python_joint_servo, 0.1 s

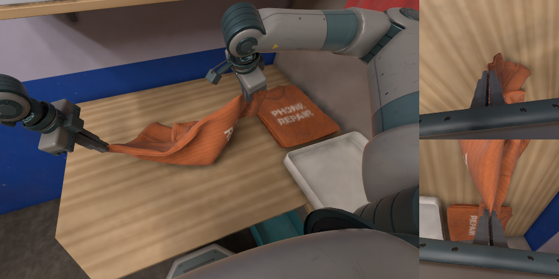R joints 93 49 -84 131 -102 113 -14, 525 -301 1024, 27 -35 -90, 96 8 26, 4. L joints 83 51 -85 121 83 -74 -31, 553 173 934, 15 -27 -95, 96 -18 20, 4. Torso joints 687. Base. Head -20 52. Camera 126 -26 1405, 57 -21 -79, -34 -94 0
right.servo_j([1.630, 0.848, -1.462, 2.285, -1.787, 1.971, -0.243])
right.gripper.move(0.004)
left.servo_j([1.452, 0.883, -1.477, 2.115, 1.452, -1.296, -0.546])
left.gripper.move(0.004)
torso.move(0.687)
base.move(0.000, 0.000, 0.000)
head.move(-0.349, 0.908)

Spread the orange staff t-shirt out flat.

right.servo_j([1.753, 0.839, -1.497, 2.267, -1.657, 1.947, -0.217])
right.gripper.move(0.001)
left.servo_j([1.538, 0.902, -1.452, 2.151, 1.531, -1.392, -0.485])
left.gripper.move(0.001)
